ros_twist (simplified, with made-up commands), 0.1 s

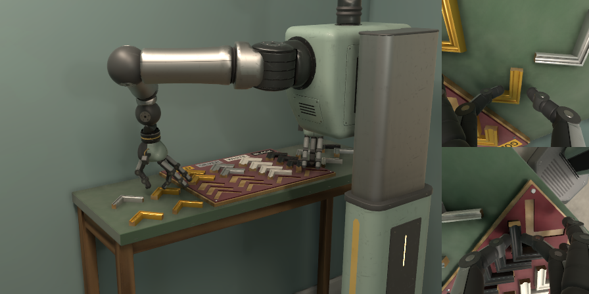R 401 -218 45, -3 9 -100, -70 71 8, 12, tips 0 -15 144, 23 78 145, 0 15 146, -23 79 145. L 501 347 43, 4 -9 -100, 72 69 -3, 35, tips 0 27 145, 23 -103 129, 0 -25 147, -23 -102 129. Base. Camera -981 1088 636, 80 -53 -28, -56 -83 -1

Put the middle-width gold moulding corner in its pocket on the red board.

right_twist: {linear: {x: 0.003, y: 0.000, z: -0.009}, angular: {x: 0.04, y: 0.03, z: 0.00}}
right_gripper: {position: 0.000}
right_thumb: {thumb_x: 0.000, thumb_y: 0.000, thumb_z: 0.000}
right_index: {index_x: 0.000, index_y: 0.000, index_z: 0.000}
right_middle: {middle_x: 0.000, middle_y: 0.000, middle_z: 0.000}
right_ring: {ring_x: 0.000, ring_y: 0.000, ring_z: 0.000}
left_twist: {linear: {x: 0.003, y: -0.002, z: -0.005}, angular: {x: 0.00, y: 0.00, z: 0.00}}
left_gripper: {position: 0.035}
left_thumb: {thumb_x: 0.000, thumb_y: 0.000, thumb_z: 0.000}
left_index: {index_x: 0.000, index_y: 0.000, index_z: 0.000}
left_middle: {middle_x: 0.000, middle_y: 0.000, middle_z: 0.000}
left_ring: {ring_x: 0.000, ring_y: 0.000, ring_z: 0.000}
cmd_vel: {linear: {x: 0.000, y: 0.000}, angular: {z: 0.00}}
